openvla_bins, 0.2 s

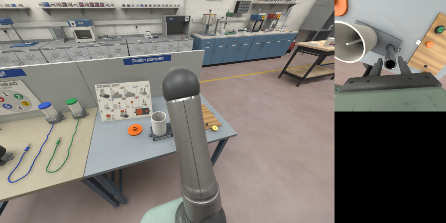R 59 9 809, 0 75 66, 71 -47 53, 44. Base. Head -17 41. Camera 1570, 0 -75 -66

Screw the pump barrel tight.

128 128 128 128 60 69 103 128 128 128 128 128
